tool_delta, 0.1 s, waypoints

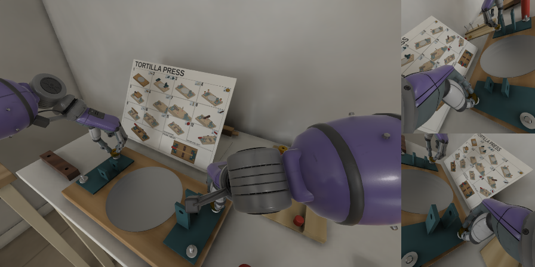R 38 373 250, 0 100 1, -16 -1 99, 9, tips 15 34 125, 24 58 124, 6 59 125, -10 40 66. L -273 374 433, 0 100 1, -96 0 -27, 11, tips 15 -34 124, 23 -60 125, 6 -58 124, -10 -40 66. Base. Camera 445, 0 59 81, 100 0 0

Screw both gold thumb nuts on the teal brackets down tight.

R499500504501500559504t500500500i500505502m500503502r500500499 L500500502501501555502t500500500i500502500m500496503r500500500 B500500500
